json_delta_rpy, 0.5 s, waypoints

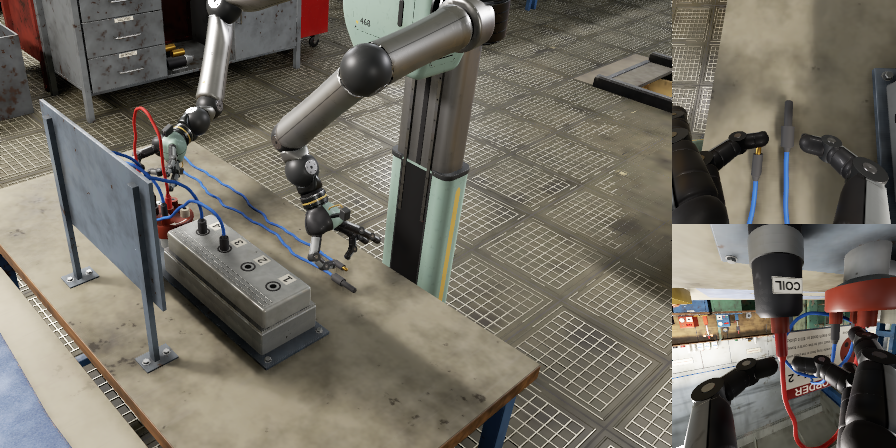R 640 -297 1001, 90 39 -21, -40 92 -3, 14, tips 0 -16 129, 23 79 145, 0 16 130, -23 78 145. L 427 213 917, -9 53 -85, 99 2 -10, 31, tips 0 25 128, 23 -102 130, 0 -24 131, -23 -102 129. Base. Camera 1306 1122 1838, -58 -61 -54, -75 66 5

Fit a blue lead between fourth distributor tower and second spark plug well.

{"right": {"position": {"x": -57.9, "y": -36.5, "z": 32.7}, "rotation": {"roll": -4.5, "pitch": 6.3, "yaw": 5.4}, "grip": 0.17, "thumb": {"thumb_x": 0.0, "thumb_y": -5.4, "thumb_z": -0.7}, "index": {"index_x": 0.0, "index_y": 23.1, "index_z": -15.2}, "middle": {"middle_x": 0.0, "middle_y": 3.3, "middle_z": 0.0}, "ring": {"ring_x": 0.0, "ring_y": 23.5, "ring_z": -14.8}}, "left": {"position": {"x": -0.1, "y": -0.1, "z": 0.5}, "rotation": {"roll": -0.1, "pitch": 0.0, "yaw": 0.0}, "grip": 0.24, "thumb": {"thumb_x": 0.0, "thumb_y": 0.1, "thumb_z": 0.1}, "index": {"index_x": 0.0, "index_y": 0.3, "index_z": 0.2}, "middle": {"middle_x": 0.0, "middle_y": -0.1, "middle_z": -0.1}, "ring": {"ring_x": 0.0, "ring_y": 0.6, "ring_z": 0.7}}, "base": {"forward": 0.1, "left": -0.2, "turn_left": 0.0}}
